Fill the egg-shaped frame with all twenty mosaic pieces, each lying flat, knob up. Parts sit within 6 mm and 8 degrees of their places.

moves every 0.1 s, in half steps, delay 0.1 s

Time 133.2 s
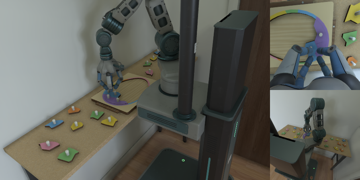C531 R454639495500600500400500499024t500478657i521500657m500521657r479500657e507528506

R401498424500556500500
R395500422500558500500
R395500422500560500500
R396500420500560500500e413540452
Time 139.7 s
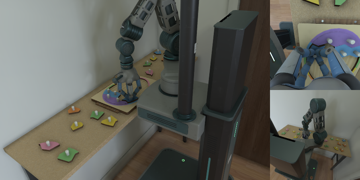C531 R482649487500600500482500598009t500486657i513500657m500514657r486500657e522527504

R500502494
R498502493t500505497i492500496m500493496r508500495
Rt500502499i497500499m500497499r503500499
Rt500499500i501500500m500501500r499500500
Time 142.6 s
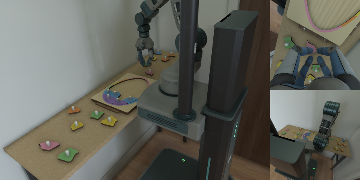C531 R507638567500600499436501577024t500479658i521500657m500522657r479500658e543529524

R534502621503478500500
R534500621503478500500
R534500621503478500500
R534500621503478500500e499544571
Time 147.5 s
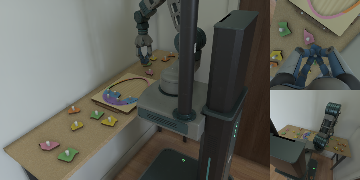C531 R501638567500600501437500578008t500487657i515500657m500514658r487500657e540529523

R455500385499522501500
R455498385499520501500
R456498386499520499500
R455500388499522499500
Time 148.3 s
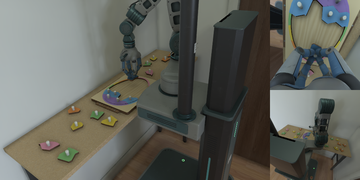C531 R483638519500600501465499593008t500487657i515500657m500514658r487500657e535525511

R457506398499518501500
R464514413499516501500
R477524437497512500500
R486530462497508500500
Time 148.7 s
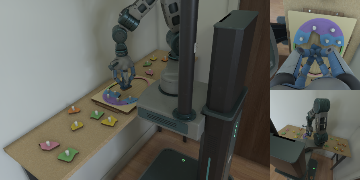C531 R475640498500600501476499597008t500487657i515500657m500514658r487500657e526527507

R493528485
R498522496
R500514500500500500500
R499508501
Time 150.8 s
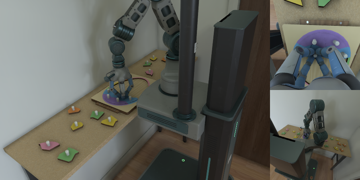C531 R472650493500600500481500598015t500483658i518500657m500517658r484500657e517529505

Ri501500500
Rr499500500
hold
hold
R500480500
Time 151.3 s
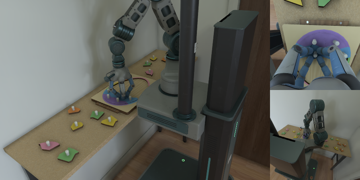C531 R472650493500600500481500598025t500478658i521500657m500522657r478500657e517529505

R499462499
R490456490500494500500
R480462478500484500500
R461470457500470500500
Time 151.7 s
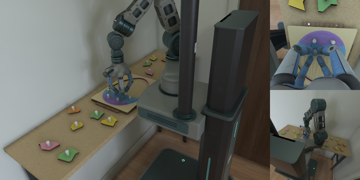C531 R470641491500600500476500597025t500478658i521500657m500522657r478500657e521527505

R443478440500456500500
R426488424501444499500
R419496414501436499500
R416500409500434500500e418528455
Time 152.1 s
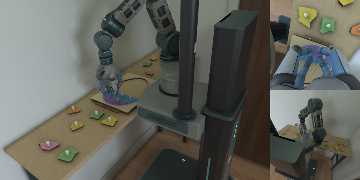C531 R456638476501600501441500581025t500478658i521500657m500522657r478500657e507530500

R414500407499432501500
R416500409499432501500
R414502407499434501500
R416502409499434501500
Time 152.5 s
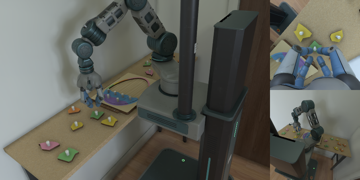C531 R437638456501600500409500542025t500478658i521500657m500522657r478500657e489536489

R416500409499432501500
R414500410499432501500
R414500410500434503500e425550437
R416500409500434503500
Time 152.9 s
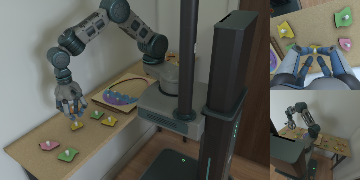C531 R419638437501600500400501494025t500478658i521500657m500522657r478500657e472545475

R419502411499434501500
R423512418499440501500
R435522429500448503500
R455526452500464503500
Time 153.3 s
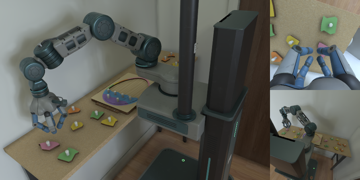C531 R403641419501600500413501451025t500478658i521500657m500522657r478500657e458556461

R472524471500478503500
R486518489499490501500
R496510496
R500506500
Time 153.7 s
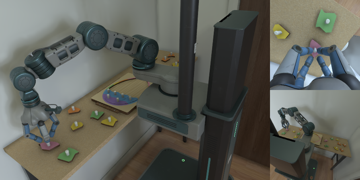C531 R399645415500600500418500442025t500478658i521500657m500522657r478500657e454560457

hold
hold
hold
R500514500
R500528500
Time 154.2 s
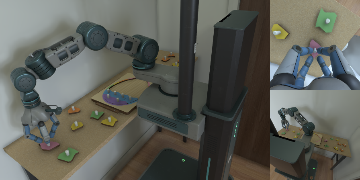C531 R399645415500600500418500442025t500478658i521500657m500522657r478500657e454560457

R500530500
R500522500t500505500i495500500m500496500r505500500
R501514501
R500508500t500505500i495500500m500496500r505500500
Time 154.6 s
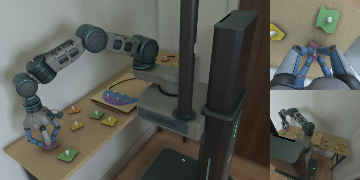C531 R399651415500600500418500443020t500481658i519500657m500520657r481500657e453562456

Rt500505500i495500500m500495500r505500500
R500500500t500505500i495500500r505500500
Rt500506500i495500500m500495500r505500500
Rt500502499i498500499m500498499r502500499
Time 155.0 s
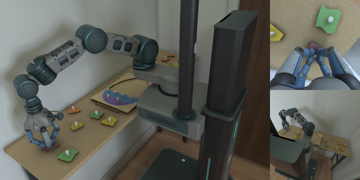C531 R399651415500600500418500443011t500486658i515500658m500516658r485500658e453562456

Rt500504497i493500496m500493496r507500496
Rt500507495i488500493m500489494r512500493
R500498500t500508496i487500493m500488494r513500493
R500484500
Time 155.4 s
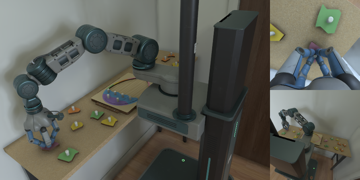C531 R399652415500600500418500443009t500487657i514500657m500515657r486500657e453562456

R501468501t500507496m500489494
R509458511
R519454526
R535456547e539462546
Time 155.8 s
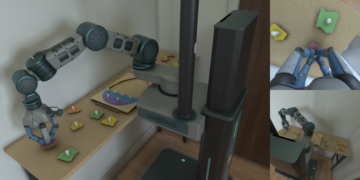C531 R400645417500600500418500442009t500487657i514500657m500515657r486500657e456557459

R553462570e554456562
R566474590501502499500e565450573
R573486600e568452576
R577496604501502499500
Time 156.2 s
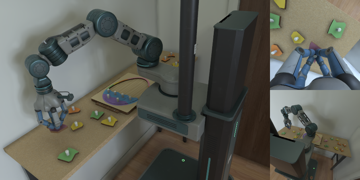C531 R412638432499600500418499443009t500487657i514500657m500515657r486500657e469547474

R579500606
R579500603499502499500
R579498603500502497500
R577498604501502499500
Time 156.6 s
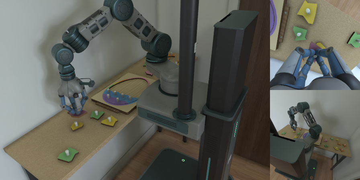C531 R428638455499600499417499444009t500487657i514500657m500515657r486500657e486538489

R576500606501502499500
R577500604
R577500604500502497500
R577500604501504499500e579482545
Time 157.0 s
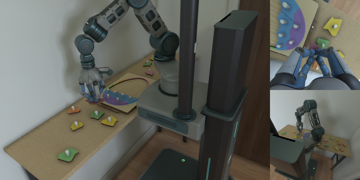C531 R445638477499600500416499445009t500487657i514500657m500515657r486500657e503531501

R577500604e583484541
R577498604
R576498603500502497500
R577500604
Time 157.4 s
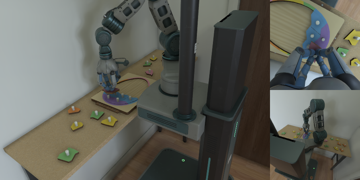C531 R460638496499600500416499446009t500487657i514500657m500515657r486500657e516529507

R577500604500502500500
R577500604
R574500602501502499500
R567506592
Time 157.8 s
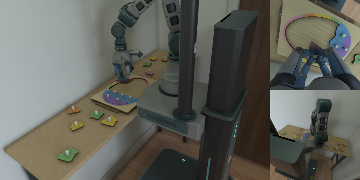C531 R476638519499600499415499448009t500487657i514500657m500515657r486500657e531526512

R560516579501502499500
R542524557
R526530536
R510528515t500506497
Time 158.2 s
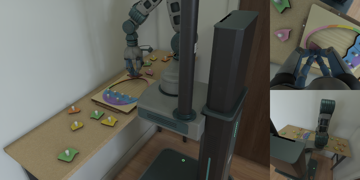C531 R490642536500600499414499448009t500487657i514500657m500515657r486500657e536526516

R502522504
R500514500
R500508500
hold
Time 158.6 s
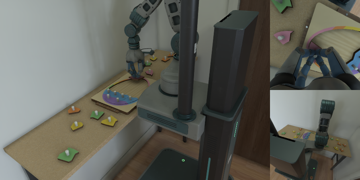C531 R491646538500600500414500448009t500487657i514500657m500515657r486500657e534527517

hold
hold
R500502500500504500500
R500506500500506500500
R500508500
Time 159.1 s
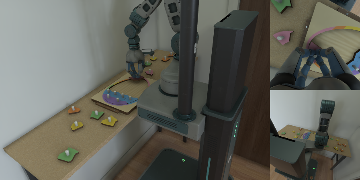C531 R490647538500600500413500450009t500487657i514500657m500515657r486500657e533527517

R501508499
R501510499
R500512500
R500508503
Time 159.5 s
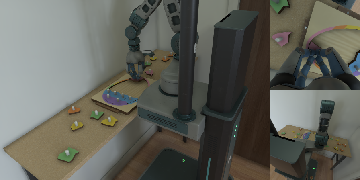C531 R491649538500600500413500451009t500487657i514500657m500515657r486500657e532528518

R500504503
R502502504
Rt500504498i490500495m500492496r509500495
R500500503t500501500i497500499m500497499r503500499
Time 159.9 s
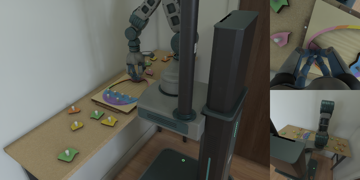C531 R491650538500600500413500451009t500487657i514500657m500515657r486500657e531528519

Rt500499500i501500500m500501500r499500500
Rt500497500i503500500m500503500r497500500
Rt500495500i505500500m500505500r495500500
Rt500493500i507500500m500507500r493500500
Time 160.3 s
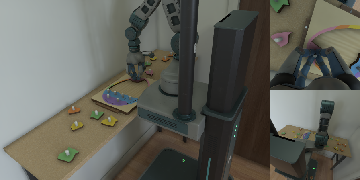C531 R491650539500600500413500451014t500484657i516500658m500517657r484500658e531528519

Rt500495500i505500500m500504500r495500500
hold
hold
hold
R500482500
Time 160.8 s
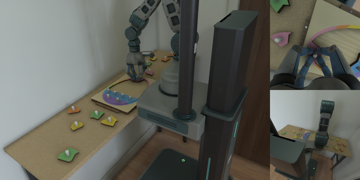C531 R491650538500600500413500451024t500478657i522500658m500522657r478500658e531528519

R501464501
R507456507500504500500
R516460518500508500500
R526468536500514500500
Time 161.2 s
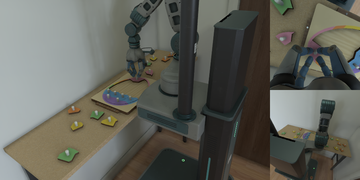C531 R492642540500600500412500452024t500478657i522500658m500522657r478500658e538526516

R539476551500520500500
R551488565500526500500
R557498571500528500500
R554510568500528500500e515512522
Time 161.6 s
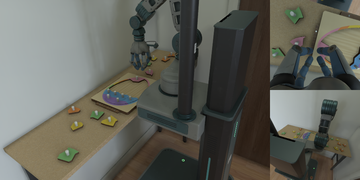C531 R501638551500600500406500467024t500478657i522500658m500522657r478500658e544526518

R547520558501524499500e508516527
R535526542501518499500
R519524526500510500500
R509518511500504500500
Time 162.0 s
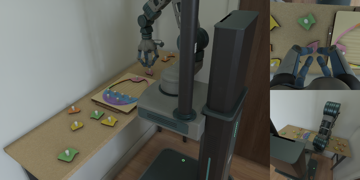C531 R510643562500600500402500482024t500478657i522500658m500522657r478500658e544529523

R503512503
hold
hold
hold
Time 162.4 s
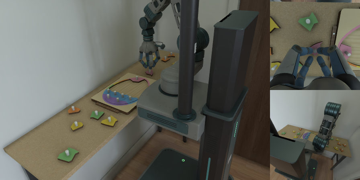C531 R510645563500600500401500483024t500478657i522500658m500522657r478500658e544529524

hold
R500514500
R500528500
R500530500
R500524500t500504500i494500500m500496500r505500500
